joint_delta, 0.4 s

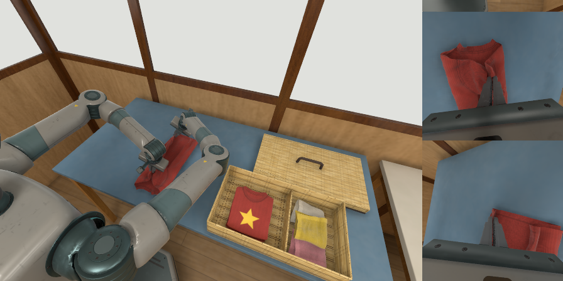R joints 76 16 -89 65 -88 49 -135, 778 46 816, 21 53 -82, 6 -85 -53, 4. L joints 90 4 -107 109 81 -97 105, 486 17 834, 14 37 -92, -2 93 37, 4. Torso joints 668. Base. Camera 64 -476 1658, 64 26 -72, 38 -93 1

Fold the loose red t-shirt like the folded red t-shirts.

R500498500499500500500496 L500498499497503496503496 B500500500
